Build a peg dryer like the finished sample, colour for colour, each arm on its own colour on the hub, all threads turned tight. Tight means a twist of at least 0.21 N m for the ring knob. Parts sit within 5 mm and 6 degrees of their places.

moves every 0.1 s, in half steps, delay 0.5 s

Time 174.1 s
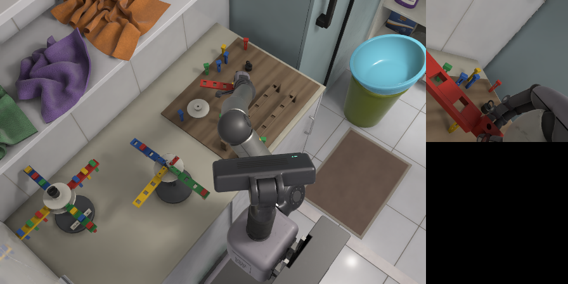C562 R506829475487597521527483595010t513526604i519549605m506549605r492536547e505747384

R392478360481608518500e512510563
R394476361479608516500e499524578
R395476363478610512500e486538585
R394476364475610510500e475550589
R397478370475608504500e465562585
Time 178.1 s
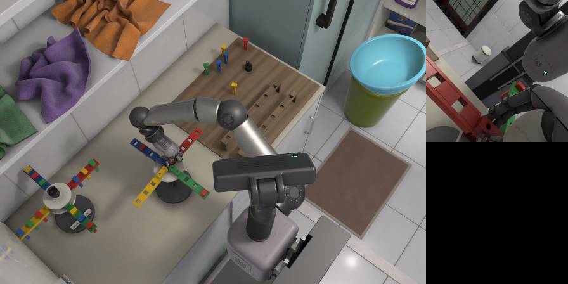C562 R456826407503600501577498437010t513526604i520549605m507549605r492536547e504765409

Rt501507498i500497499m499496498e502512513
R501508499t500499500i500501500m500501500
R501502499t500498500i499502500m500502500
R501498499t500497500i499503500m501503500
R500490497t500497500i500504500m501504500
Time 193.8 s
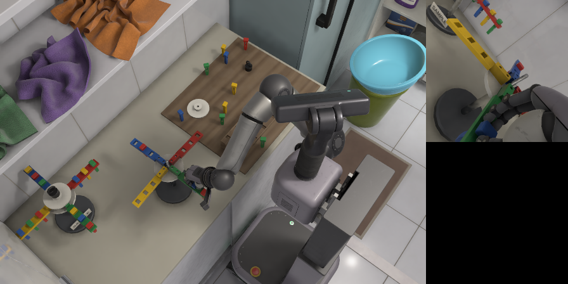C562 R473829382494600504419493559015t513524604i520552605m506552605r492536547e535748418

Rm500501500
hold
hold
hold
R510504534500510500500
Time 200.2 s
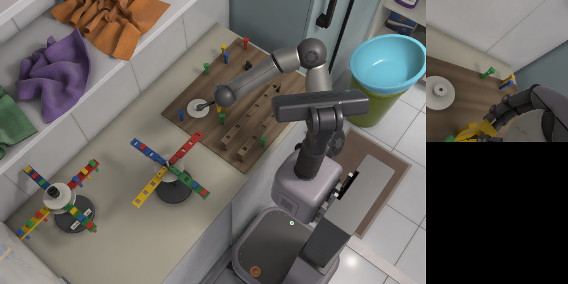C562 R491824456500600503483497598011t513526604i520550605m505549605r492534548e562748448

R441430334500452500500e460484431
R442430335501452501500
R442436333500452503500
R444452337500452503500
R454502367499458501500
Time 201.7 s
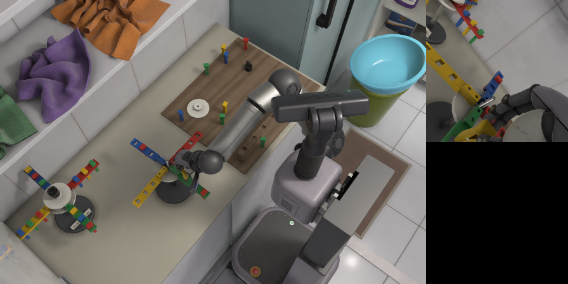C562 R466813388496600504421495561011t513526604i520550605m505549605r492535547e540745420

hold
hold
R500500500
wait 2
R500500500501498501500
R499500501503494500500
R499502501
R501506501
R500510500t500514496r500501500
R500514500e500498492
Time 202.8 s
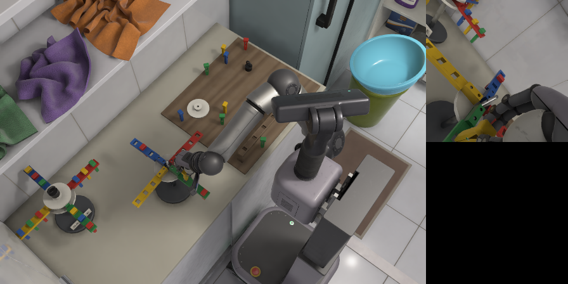C562 R466814388496600503421495561011t513526604i520550605m505549605r492535547e540745420

R500512500e500498492
hold
hold
hold
hold
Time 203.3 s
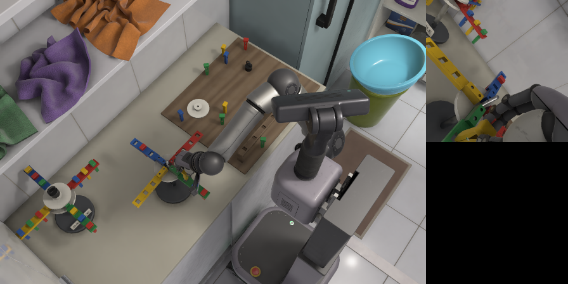C562 R466815388496600504420494559011t513526604i520550605m505549605r492536547e539746420

R499516499
R497532500
R499546501
R499550501
R499548501
R499542501
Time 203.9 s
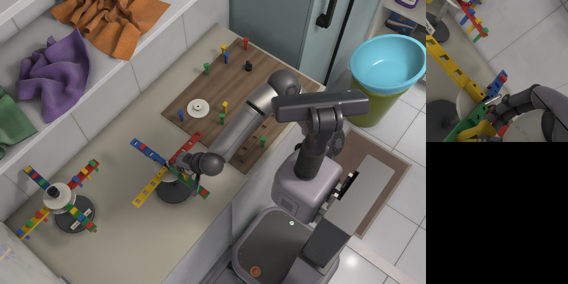C562 R466816388496600505420494559011t512526604i520550605m505550605r492536547e539745420

R500534500
R500524500t501510497i499495499m500495498
R500516500t500504499i500498499m500498499
Rt500499500i500501500m500501500
Rt500498500i500502500m500502500
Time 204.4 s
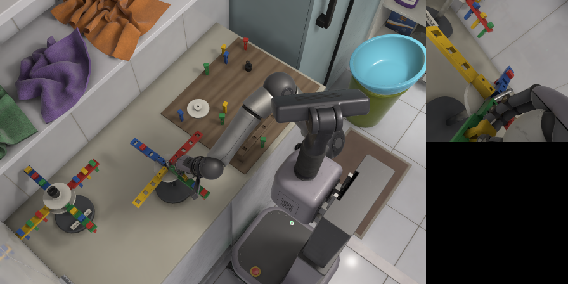C562 R466824388496600505420494559011t512526604i520550605m505550605r492536547e536747418

R499498499t500497500i500504500m500503500
R500492500t500496500i500504500m500504500
R500484500t500495500i500506500m500508500r500498504
R500470500t500498500m500506499r500499504
R500460500r500499504
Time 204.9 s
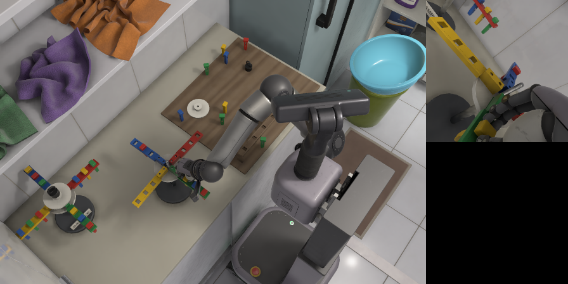C562 R466829389496600505420494559014t512524604i520551605m506551606r492536547e535748418

R501466499m500501500r500499504
R500478500r500499504
hold
Rr500500502
hold
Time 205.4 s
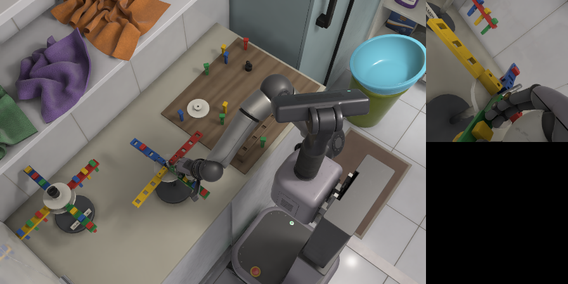C562 R465826389496600504420494559026t512520604i520558605m506558605r492535551e536748419

hold
R502478513500502500500
R503460532500506500500
R507466578500512500500
R513490621499518499500
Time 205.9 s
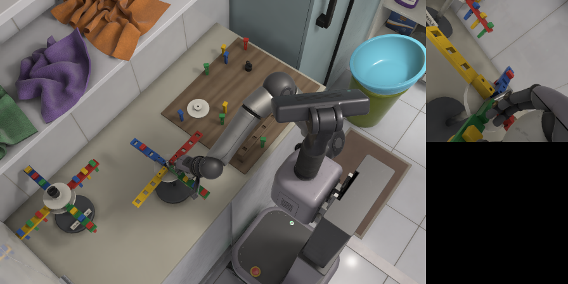C562 R465823389496600505420494559026t512520604i520558605m506559605r492534555e537747419

R516516654499522499500e540500575
R518532669499524499500e540506578
R518540675499526499500e538512576
R520542676499526499500
R520542676499526499500
R520544676499526499500
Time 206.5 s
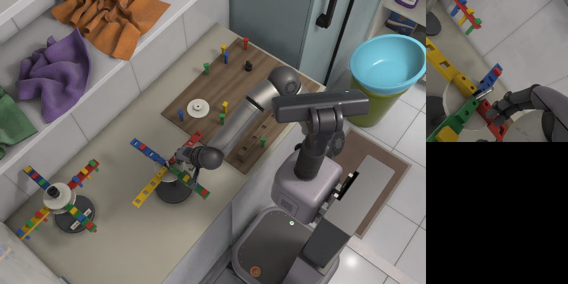C562 R467818400496600504424494564026t512520604i520558605m506559605r492534555e542746428

R520544676499526499500
R520544676499526499500
R520542676499526499500
R520542676500526500500
R519542678500526500500
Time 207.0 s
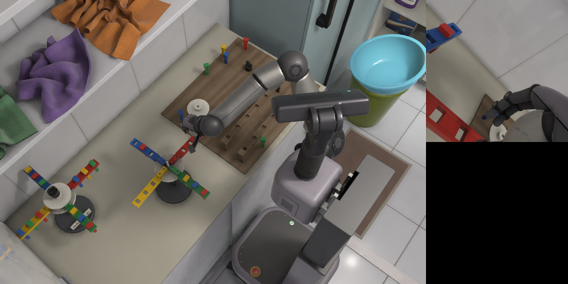C562 R470826434498600503435496576026t512520604i520558605m506559605r492534555e549749443

R520542676501526499500
R520542676499526499500
R520542676499526499500
R520542676500526500500
R520540673500526500500
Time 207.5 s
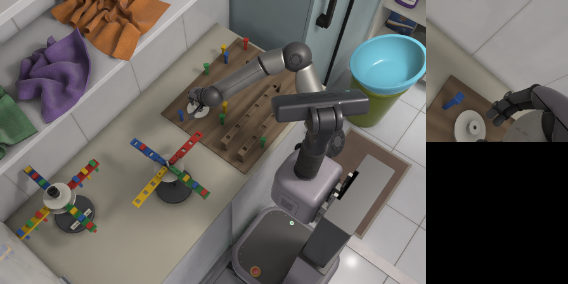C562 R473834468499600502449498586026t512520604i520558605m506559605r492534555e554757456

R518540663500524500500
R516538645500522500500
R513536613500516500500
R509534579501512501500
R505524545
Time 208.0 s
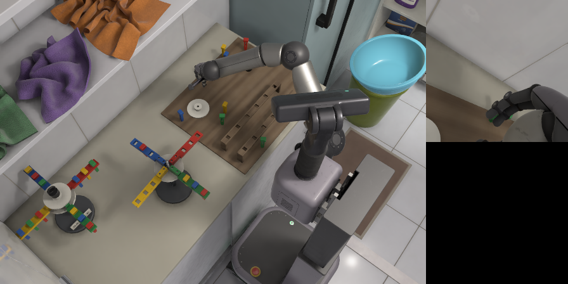C562 R477843502500600500465500594026t512520604i520558605m506559605r492534555e553770465

hold
hold
hold
hold
hold
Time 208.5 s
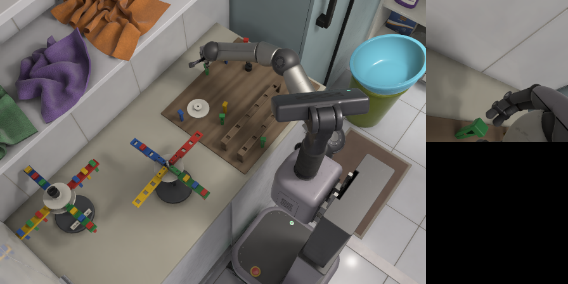C562 R480850527500600499477501597026t512520604i520558605m506559605r492534555e548783468

hold
hold
R500496497
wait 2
R498508496
R498518496501498499500
R498528496
R500528497t500504500i500496500m500495500
R500522497t500505500i500495500
Rm500494500
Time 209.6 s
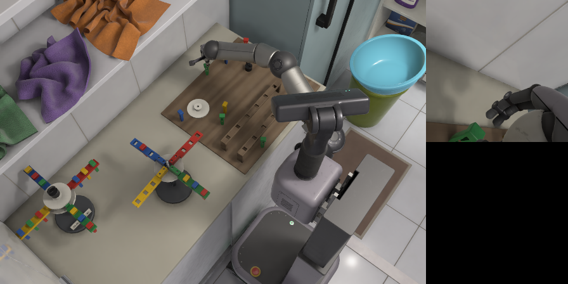C562 R480851529500600500478500597026t512520604i520558605m506559605r492534555e547784468

R500506497t500504500i500495500m500494500
Rt500504500i500495500m500494500
Rt500504500i500495500m500494500
Rt501502499i499499499m499498499
Rt501508498i499498499m499497498r500500499
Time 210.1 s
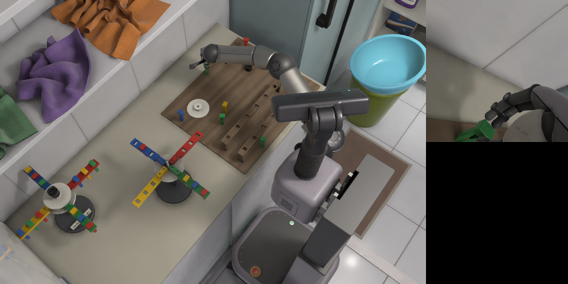C562 R479856529500600501477499597017t512524604i520554605m506554605r492534555e546787468

Rt502514496i499496498m499495497r500500497
Rt501515495i499494498m500494497
Ri499493498m500493497
R497484489500498500500r500500498
R492460473499494499500r500500498
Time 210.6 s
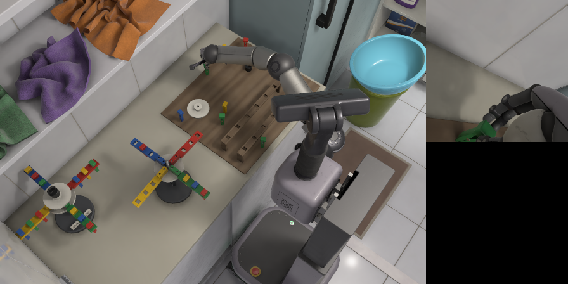C562 R479857529500600501477499597013t513525605i520551605m505550606r492534555e546787468

R478438441497490500500r500500498
R462426402497484500500
R446422366497478500500r500500498
R439424345499474499500
R435426337499472499500e490426455
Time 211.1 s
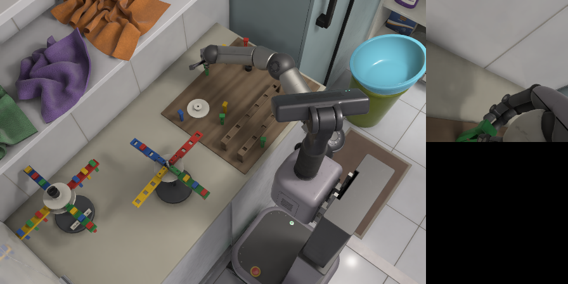C562 R479855528501600500476500597011t513527604i520551605m506550605r492534551e546786468

R435428334499472499500r500501498
R435428334499474499500
R437428333499474499500
R435428331499474499500
R435428331497472500500r500501499
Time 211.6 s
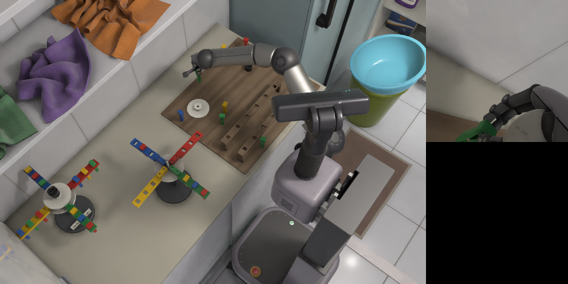C562 R469842505501600499463501593011t513527604i520551605m506550605r492534549e547773463

R434428333497472500500
R435430334496472499500
R435428334499472499500
R434430333499472499500
R434430333499472499500
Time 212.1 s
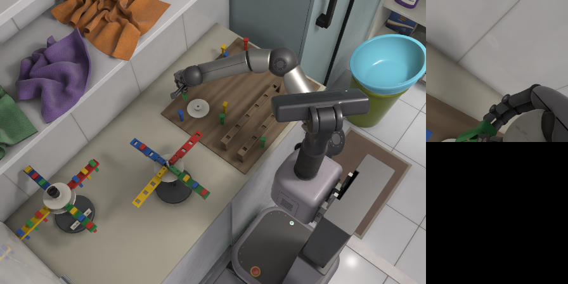C562 R457828473501600499447502585011t513527604i520551605m506550605r492535547e542763453

R434430333499474499500
R437442338499474499500e442508406
R443462349499476499500
R454492379497480500500
R471526422497486500500
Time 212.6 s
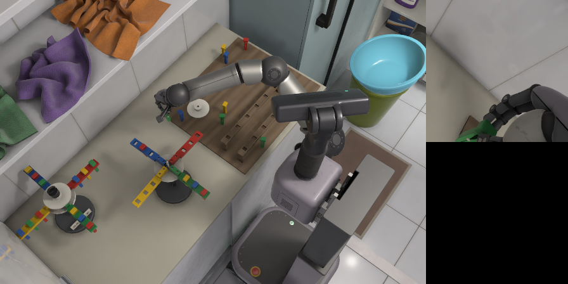C562 R444814442503600498432503574011t513527604i520551605m506550605r492536547e533759440

R487540461
hold
R501518496
hold
hold
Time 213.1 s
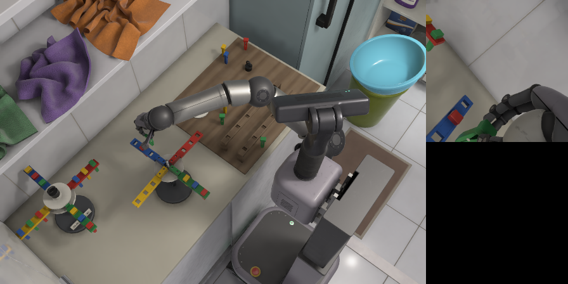C562 R434808415504600497422505563011t513527604i520551605m506550605r492536547e523762425

hold
hold
Rt500513496
hold
R501500501
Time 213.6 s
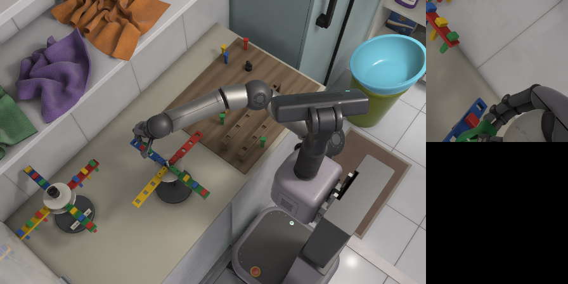C562 R433813414504600497421505562011t513527604i520551605m506550605r492536547e522763425

hold
hold
hold
hold
R501504496501498501500
R503510494
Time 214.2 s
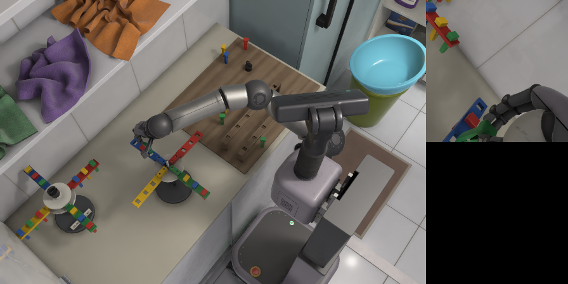C562 R433813414504600497421505562011t512526604i520550605m506550605r492536547e522763425

R503514494503498503500
R503516497
R501512499
hold
hold
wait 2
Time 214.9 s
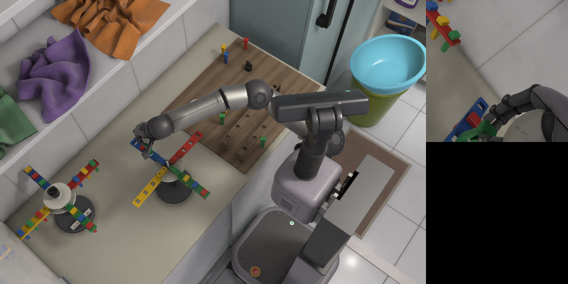C562 R433815413503600497421504561011t512526604i520550605m506550605r492536547e522763425

R501514499
R503530497
R503544497
R504550496
R503548497
R504544496
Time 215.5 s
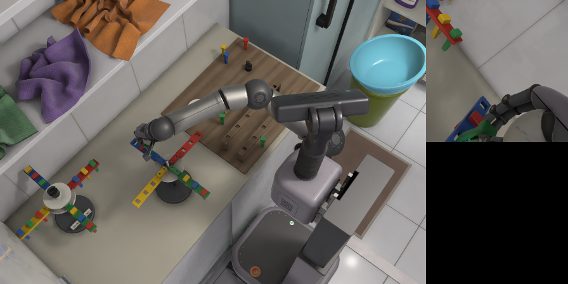C562 R433816413503600498421503561011t512526604i520550605m506550605r492536547e522763425

R503534497
R503524497t501510497i499495498m499494497
R501514499t500503499i500498499m500498499
R501508499t500499500i500501500m500501500
Rt500498500i500502500m500502500
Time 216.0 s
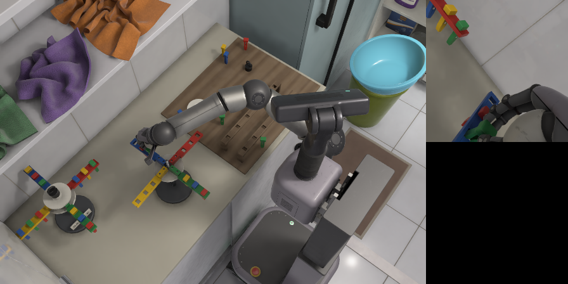C562 R434824413503600498421503561011t512526604i520550605m506550605r492536547e521765426

R501498499t500497500i500504500m500503500
R501492499t500496500i500505500m500504500
R501482499t501496500i500506500m500506500r500499504
R500470500t501498500m500505500
R500460500t501499500r500500505
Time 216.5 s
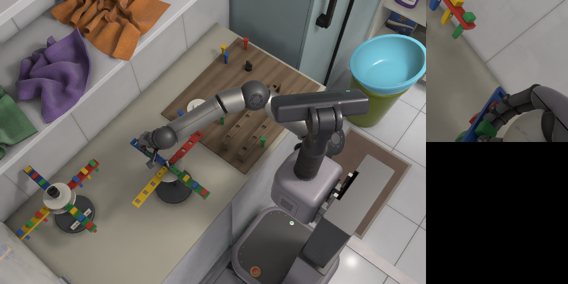C562 R434828413503600498421503561014t512525604i520551605m506551606r492536547e521766426

R501464499r500499505
hold
Rr500499503
hold
hold
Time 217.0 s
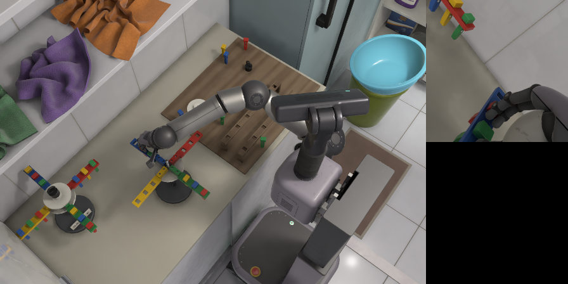C562 R434826413503600498421503561025t512520604i520558605m506558605r492535550e521766426

hold
R515510528500506500500t500492500i500508500m500508500e510490512
R531520558500512500500e524482530
R551534598500520500500e537476551
R566544626501526501500
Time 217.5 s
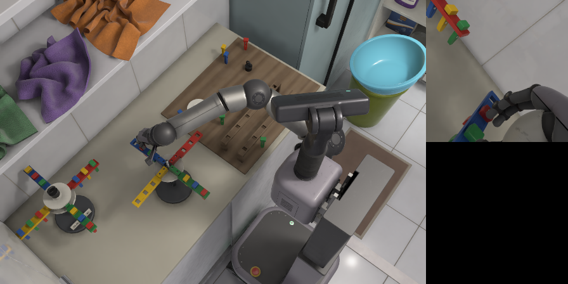C562 R434822413503600498421503561026t512520604i520558605m506559605r492534555e522765426

R575550646501532501500
R581554654501534501500
R584556657501534501500
R584556657501534501500
R584556657501534501500
R583556655503534500500e546512556
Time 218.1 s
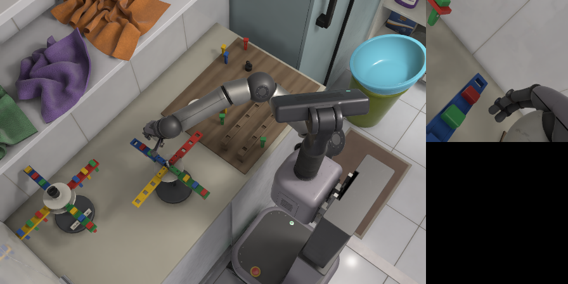C562 R441828427502600498427503569041t512513604i520566605m506566605r492534555e528761435

R583560655501534499500e539518552
R578568648503532500500
R567584622503530500500
R550598590503526500500
R530598553
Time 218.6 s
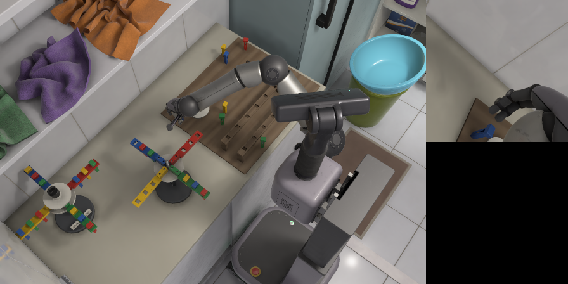C562 R456838458500600498445501583041t512512604i520566605m506566605r492534555e538761448

R515586525
R505558507
hold
hold
hold
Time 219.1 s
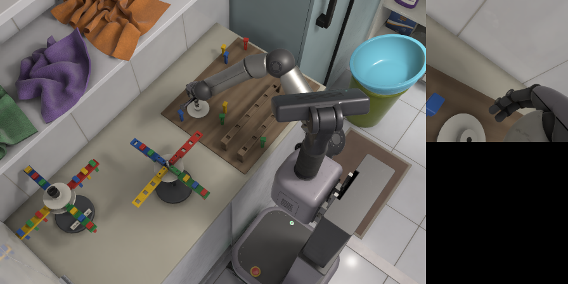C562 R470854483500600499463501593041t512512604i520566605m506566605r492534555e541768456

hold
hold
hold
hold
hold
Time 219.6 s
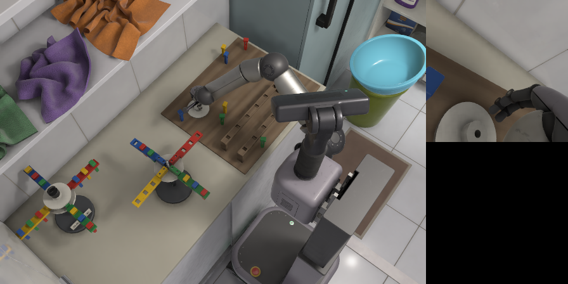C562 R471863485500600500465500594041t512512604i520566605m506566605r492534555e538772457

R500496497
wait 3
R500512497
R501524499500502500500
R501532499
R501530499t500505500i500496500m500495500
R500524497i500495500
R500514497t500505500i500495500m500495500
R500508497t500504500i500495500m500494500
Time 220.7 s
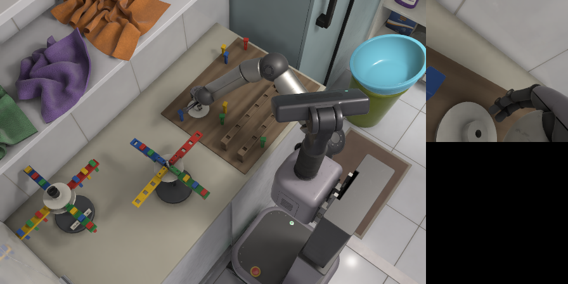C562 R471864485500600500465500594041t512512604i520566605m506566605r492534555e537773457

Rt500504500i500496500m500494500
Ri500496500m500494500
Rt500499500i500496500m500500499
Ri500496500
Rt500502500i499500500m500498499
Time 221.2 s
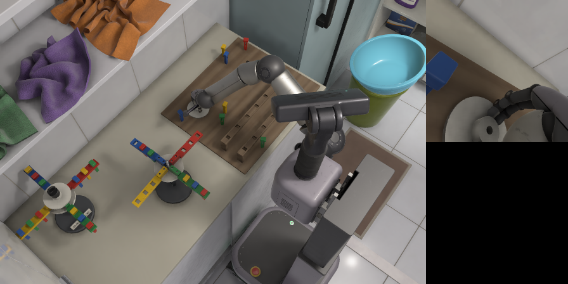C562 R471869485500600500466500594030t513518604i520561605m506560605r492534555e536775457

Rt501510498i499498499m499494499r500500499
Rt501516497i499496499m499492498r500500497
R500480497t501516496i499494498m500492497
R500450497i499493498
R498410490501490501500m500492497r500500498
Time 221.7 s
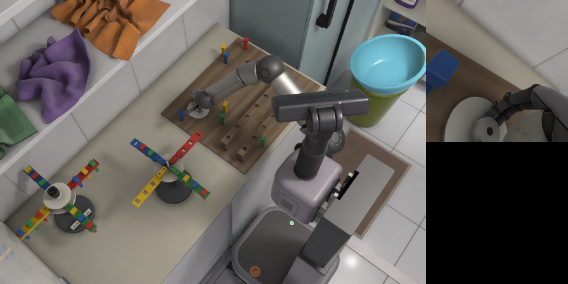C562 R471869485500600500466500594028t512517604i520557605m506558605r492534555e536775457

R495374479501476501500t501511498i500495499m500493498r500500498
R490358452500462500500r500500498
R480362416500454500500t501513497r500500498
R473378382500450500500t501515497i499494499m499492498r500500498
R466396357500448500500t501516496i499493498m499491497r500500498
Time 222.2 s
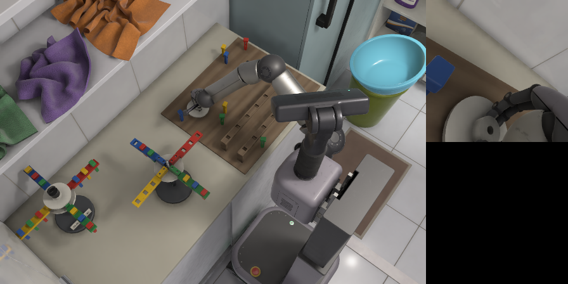C562 R471864485500600500465500594024t513520604i520557605m506557605r492534552e538772457

R463408346500448500500t501517496r500501498
R462414340500448500500i499492498
R461418339500448500500
R461418339500448500500
R459420337500448500500r499501499
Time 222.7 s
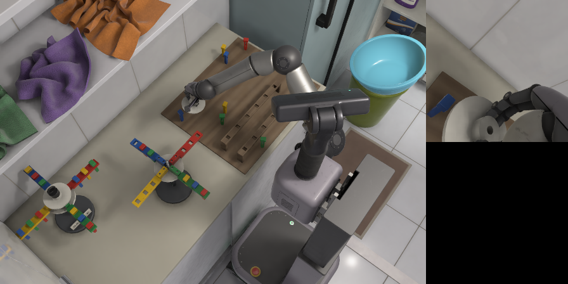C562 R467839469500600500440500580024t513520604i520557605m505556605r492534549e547759453

R461418339500448500500
R459420337500448500500e473488456
R461420339500450500500
R461434344500452500500
R466456357499454499500
